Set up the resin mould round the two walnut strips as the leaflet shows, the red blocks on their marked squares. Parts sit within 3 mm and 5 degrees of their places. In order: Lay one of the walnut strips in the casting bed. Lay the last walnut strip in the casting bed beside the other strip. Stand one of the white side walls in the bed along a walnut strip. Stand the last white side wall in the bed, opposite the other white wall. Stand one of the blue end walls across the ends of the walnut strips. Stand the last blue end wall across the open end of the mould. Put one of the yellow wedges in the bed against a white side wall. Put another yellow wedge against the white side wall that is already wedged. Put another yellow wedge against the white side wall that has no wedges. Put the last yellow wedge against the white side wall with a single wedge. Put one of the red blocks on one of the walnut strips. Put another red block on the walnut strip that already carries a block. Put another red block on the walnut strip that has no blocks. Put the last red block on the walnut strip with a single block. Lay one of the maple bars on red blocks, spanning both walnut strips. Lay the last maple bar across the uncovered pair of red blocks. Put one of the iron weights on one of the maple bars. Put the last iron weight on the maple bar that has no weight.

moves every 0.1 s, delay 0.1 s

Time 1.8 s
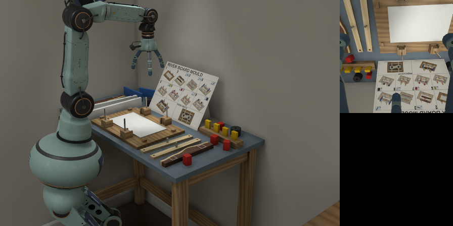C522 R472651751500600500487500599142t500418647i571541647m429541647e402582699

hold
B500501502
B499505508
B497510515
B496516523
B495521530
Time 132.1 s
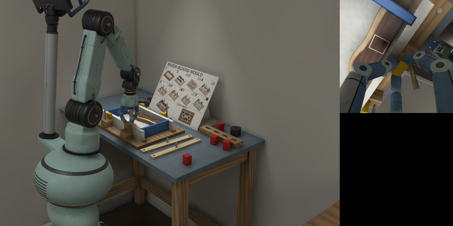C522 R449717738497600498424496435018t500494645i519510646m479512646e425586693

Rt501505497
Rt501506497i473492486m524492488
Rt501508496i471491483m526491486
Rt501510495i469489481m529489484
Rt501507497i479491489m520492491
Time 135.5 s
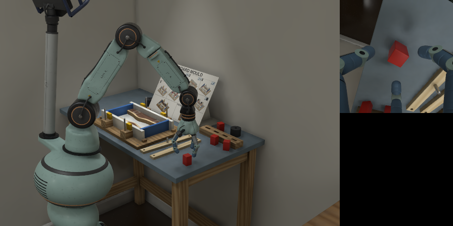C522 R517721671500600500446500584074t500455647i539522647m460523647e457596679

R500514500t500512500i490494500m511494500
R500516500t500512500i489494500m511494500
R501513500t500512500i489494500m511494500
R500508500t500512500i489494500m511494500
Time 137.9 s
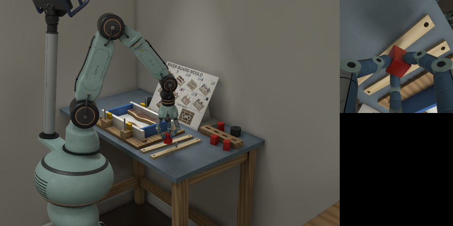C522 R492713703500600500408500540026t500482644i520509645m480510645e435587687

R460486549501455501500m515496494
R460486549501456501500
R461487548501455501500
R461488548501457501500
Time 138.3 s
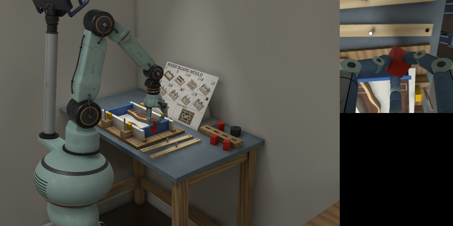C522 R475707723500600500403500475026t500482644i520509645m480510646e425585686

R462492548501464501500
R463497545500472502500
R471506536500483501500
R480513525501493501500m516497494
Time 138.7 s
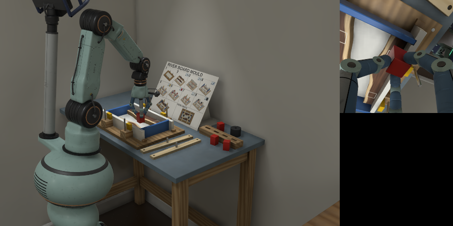C522 R460706741500600499422499438026t500482644i520510645m480510646e424585690

R490515513
R497513505i484497494
R500509501t500504498
R500504500m516496493
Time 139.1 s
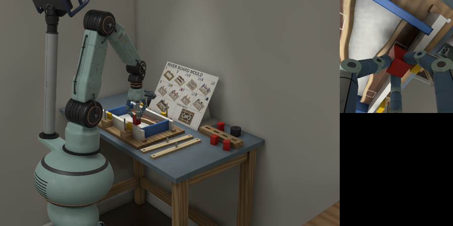C522 R457712745499600499423499437026t500483644i520510646m480510646e426586694

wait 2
Ri484496493
hold
R500501500t500503499
R500505500498501502500
R499508500497501503500
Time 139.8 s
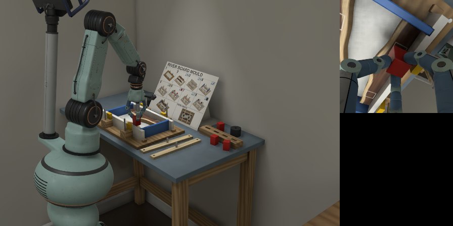C522 R457712745498600499422498437026t500483644i520510646m480510646e427587695

R500510501
R500509500499500501500m517496493
R499507500i483497493
R500505500
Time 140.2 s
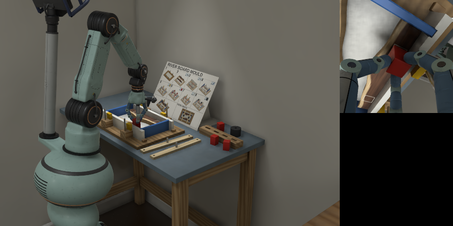C522 R457716745495600496422494438026t500483644i520510646m480510646e429589699

R500503500
hold
Ri484497493m516497493
hold
Rt500502499i488497495m512497495
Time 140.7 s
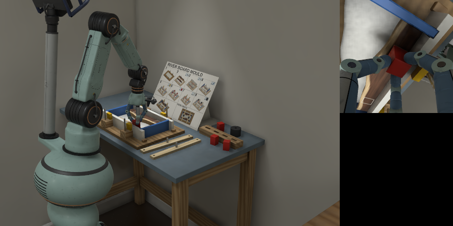C522 R457717745495600496422494438028t500482645i521511646m479511646e430589699

Rt500501500i496499499m504499499
Rt500499500i501501500m499500500
Rt500497500i502502500m497502500
Rt500495500i504503500m496503500
Rt500484501i512508500m488508500
Rt500484502i511507501m490507501
Ri507505501m494505501
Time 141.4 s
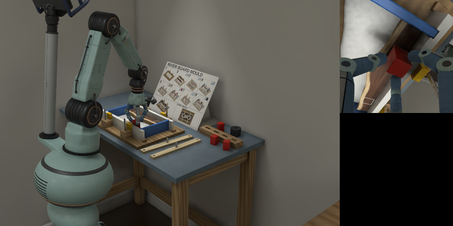C522 R457717745495600496422494438052t500468646i531517646m469517646e430589699

Rt500495501m498502500
Rt500498500
R500499500
R500491500t500499500
R501482499
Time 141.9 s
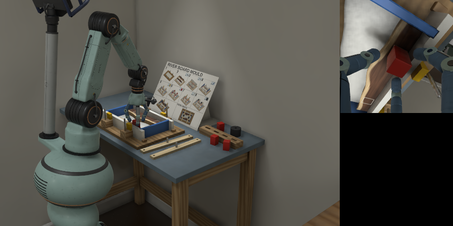C522 R457717745495600496422494438059t500463646i533519647m468519646e429588698

R505474496
R510473492500501500500
R520483486500503500500
R531496481500505500500
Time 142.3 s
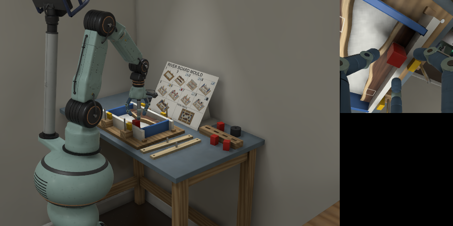C522 R460706742496600497421495438059t500463646i533519647m467519646e425586691

R544505479500510499500
R553508479500516499500
R558509479500519499500
R560510480500521498500
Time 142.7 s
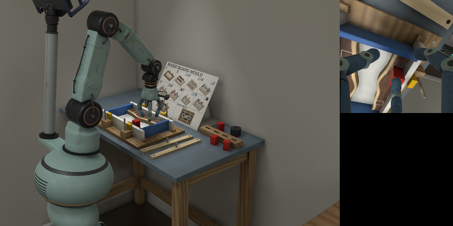C522 R479708733495600498412495453059t500463646i533519647m467519646e434588694

R562510482500522497500
R562510483500522498500
R561510483500521498500
R560510483499521498500
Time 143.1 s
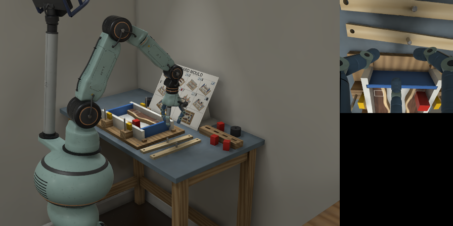C522 R506712726496600500401496484059t500463646i533519647m467519646e449596696

R561510482499522498500
R561510483500521497500
R560510483500520497500
R560510483499517498500
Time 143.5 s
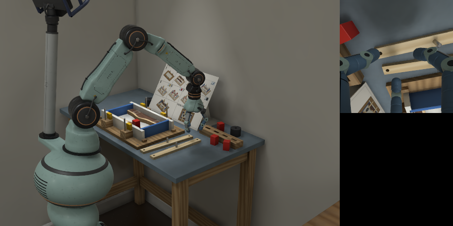C522 R532716718499600501401499515059t500463646i533519647m467519646e466607696

R560510484499512498500
R556509485500507499500
R547508487500503499500
R536506490
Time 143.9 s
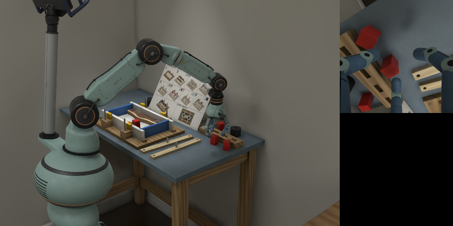C522 R556720711499600500405499530059t500463646i533519647m467519646e481622694

R524504494
R514503496
R507501498
R504500499
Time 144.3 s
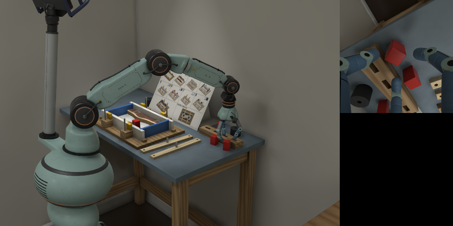C522 R566721708500600500405500530059t500463646i533519647m467519646e486629693

hold
hold
hold
R499507501
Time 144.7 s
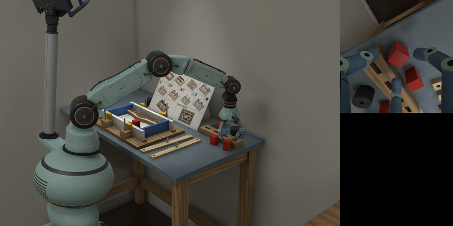C522 R566721708500600500405500530059t500463646i533519647m467519646e486629693

R499514501
R500516500
R500513500
R500508500
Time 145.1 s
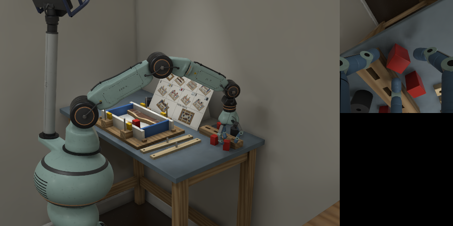C522 R566727708500600500405500530059t500463646i533519647m467519646e487631694

hold
hold
hold
Rt500511500i489494500m510494500
hold
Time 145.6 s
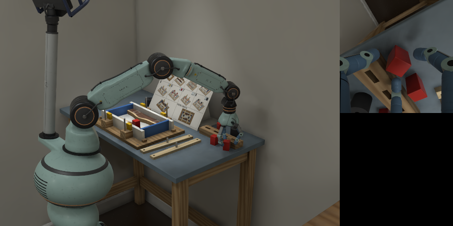C522 R566728708500600500405500530055t500465646i531518647m469518646e487632694

Rt500512500i489494499m510494500
Rt500512500i489494499m510494500
Rt500501500i497498499m502499500
Rt500502498i493496497m506497497
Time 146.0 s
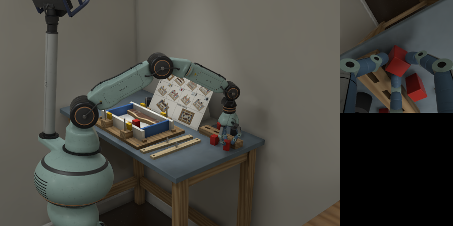C522 R566728708500600500405500530030t500479647i521511647m478512647e487632694

R500500500t500505496i488494494m511495494
Rt500509496i485493493m515493493
Rt500507497
hold
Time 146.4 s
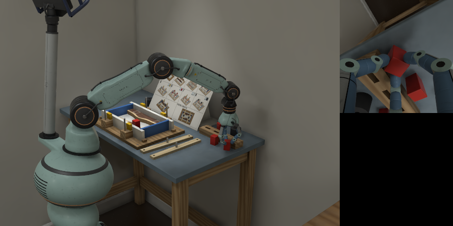C522 R566728708500600500405500530027t500480644i520509646m479510646e487632694

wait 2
R500491500
R498480501
R490469506
R479465512
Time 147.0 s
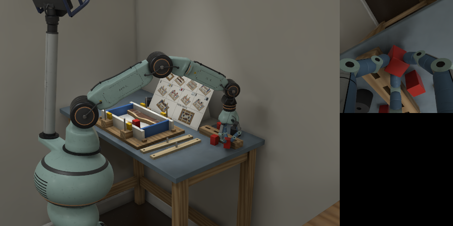C522 R565722708500600500405500530027t500480644i520509646m479510646e484627694

R465466520
R453473527500498501500
R446481530500496501500
R444487531500493501500
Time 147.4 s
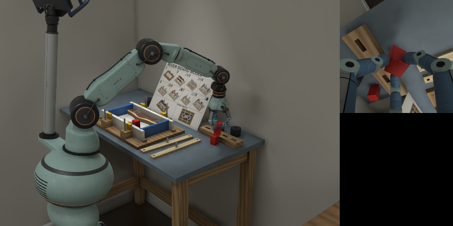C522 R549709718501600500404501528027t500480644i520509646m479510646e470610697

R443491532500489501500
R443493532500486501500
R443495531500484501500
R442497531500484501500
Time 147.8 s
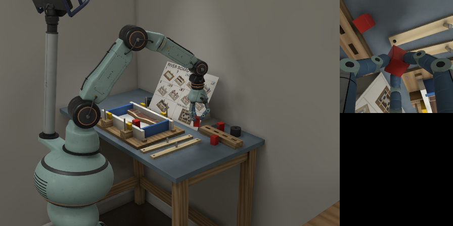C522 R524705731500600500401501512027t500480644i520509646m479510646e454599700

R442498530500484501500
R442500530500484501500t500505498i485495493m514495494
R441501529500484501500
R442502529501484501500
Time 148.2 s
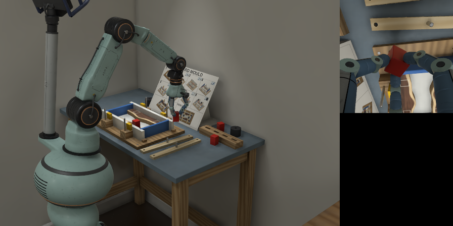C522 R499705744501600499401500488027t500480644i520509646m479510646e441593701

R442502529501484501500
R441503529500484501500i485496494
R441503529500484501500
R442502529500484501500
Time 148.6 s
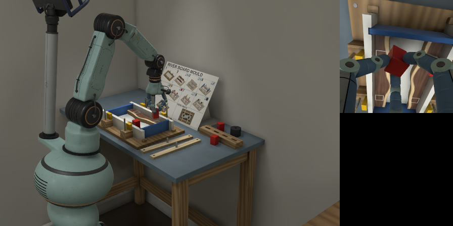C522 R474706757501600499407500464027t500480644i520509646m479510646e432590702

R441502530500484501500
R441503530500485501500m515496494
R443504530501488501500
R445504529501491501500i485495493
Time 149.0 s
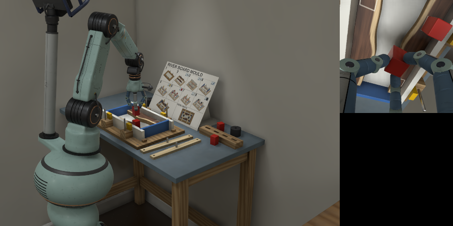C522 R448707769501600499417500444027t500480644i520510646m479510646e426590706

R453506524500494501500
R464507519
R477507512
R488507507501500501500
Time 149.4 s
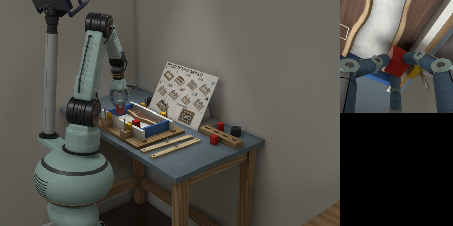C522 R430710778501600499421500438027t500480644i520510646m479510646e422592713

R496505503i485496493
R499503501
hold
hold
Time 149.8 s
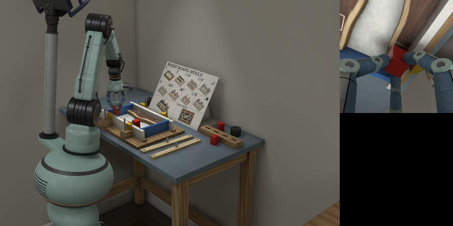C522 R428712779500600499422500438027t500480644i520510645m479510646e422593714

hold
R500505499
R499509499
R499510499501499499500
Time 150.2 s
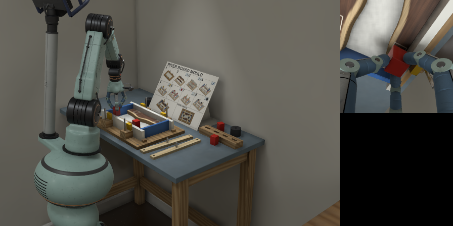C522 R428714779500600499421499438027t500480644i520510645m479510646e422594715

R499508499
R499507499500500500500
R500505500
R501503500
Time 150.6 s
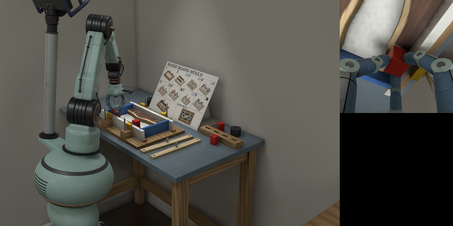C522 R428717779500600500422500438027t500480644i520510645m479510646e422594716

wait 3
Rt500502499i492498497m508498497
Rt500500501i499500500m501500500
Rt500498500i502501500m498501500
Rt500496500i503502500m497502500
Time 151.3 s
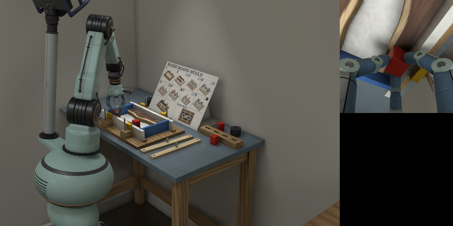C522 R428717779500600500422500438029t500479645i521510646m478511646e422594716

Rt500492500i505504500m495504500
Rt500492501i506505500m495504500
Ri504504501m497503501
Rt500497501
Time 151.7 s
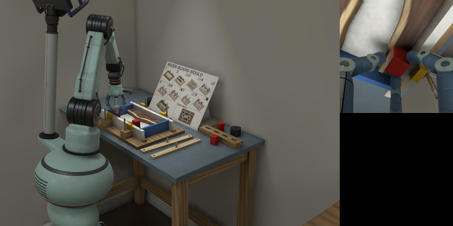C522 R428717779500600500422500438043t500471645i526514646m473514646e422594716

Rt500498501
hold
hold
R500492500t500488500i510506500m490506500
R502483499t500486500i512507500m488507500
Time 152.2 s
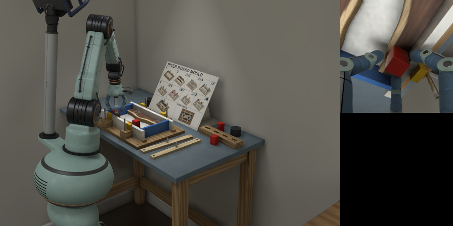C522 R428716779500600500422500438051t500466647i529517647m471516647e422594716

R512477495
R525477491500502500500
R540483486500506500500
R552491483500511500500
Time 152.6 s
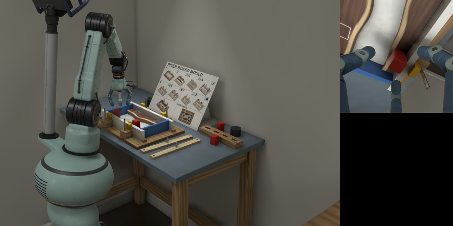C522 R438707775500600500419500441074t500455646i539522647m461522647e424591708

R557497481500517500500
R559502480499523500500
R558504480499526499500
R558505480499528499500
